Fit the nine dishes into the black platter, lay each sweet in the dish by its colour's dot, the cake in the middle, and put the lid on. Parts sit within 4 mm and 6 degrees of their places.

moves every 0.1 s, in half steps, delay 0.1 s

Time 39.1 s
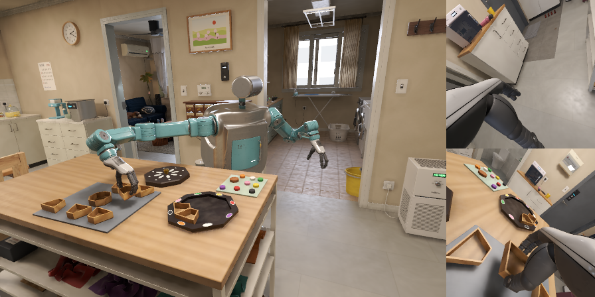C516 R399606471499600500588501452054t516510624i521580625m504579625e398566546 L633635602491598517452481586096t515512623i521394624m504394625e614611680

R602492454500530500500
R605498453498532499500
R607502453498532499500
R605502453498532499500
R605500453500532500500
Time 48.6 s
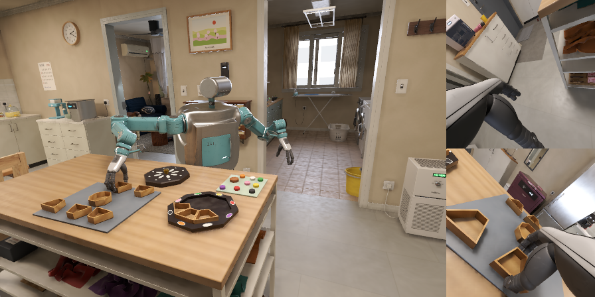C516 R375618504500600500464500407058t515509625i521582626m504581626e349562591 L589635622491598517453481586096t515512623i521394624m504394625e571611701

Ri500495500
Rt500501500i500500499m500499500
Rt500507500i500498499m500497499
Rt501512499i500495499m500496498
Rt501515499i500492500m500495499
Rt501513499
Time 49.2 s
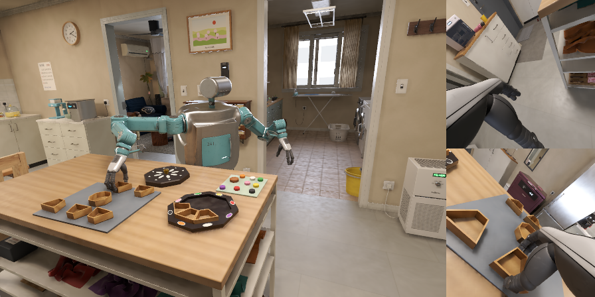C516 R375618504500600500464500407055t515509624i521580625m504580625e349562591 L589635622491598517453481586096t515512623i521394624m504394625e571611701

Rt500513499i500490499m500493499
R500488500
R500468500
R510450498500498500500
R526436490500494500500e502504478
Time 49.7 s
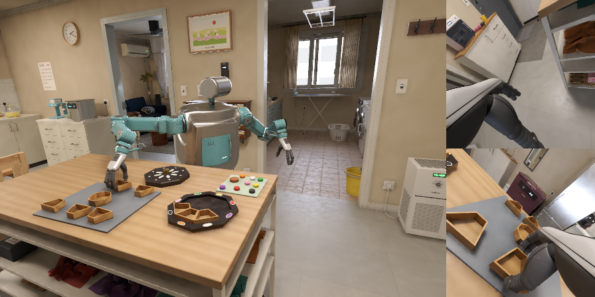C516 R375615504500600500464500407054t515510624i521579625m504579625e349562591 L589635622491598517453481586096t515512623i521394624m504394625e571611701

R554442482502490501500e504508454
R581462470500486500500e510508431
R600484462500482500500
R605496459500480500500
R607500460500478500500
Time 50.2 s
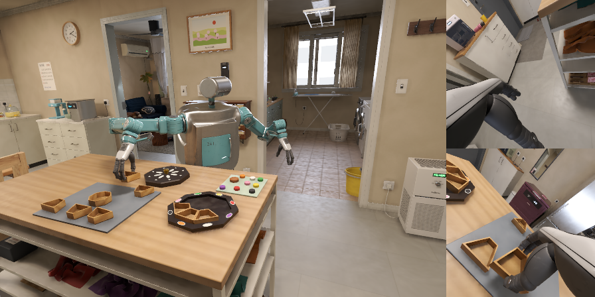C516 R391603498500600500473500404054t515510624i521579625m504579625e351563578 L589635622491598517453481586096t515512623i521394624m504394625e571611701

R605502462501480498500
R605500462501480498500
R605500462500480500500
R605500462498480499500
R605502462498480499500
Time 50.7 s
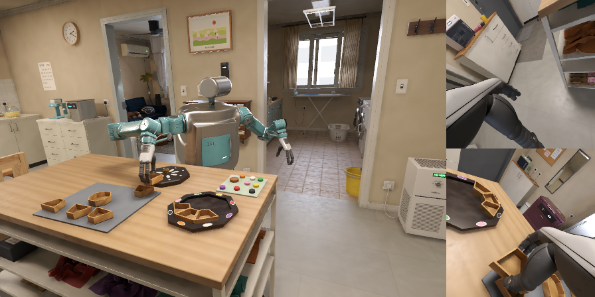C516 R419603488500600501492501400054t515510624i521579625m504579625e361567554 L589635622491598517453481586096t515512623i521394624m504394625e571611701

R604500461500480500500
R605500462500478500500e574508431
R607500460500480500500e576504438
R605500462498480499500
R600502462498480499500
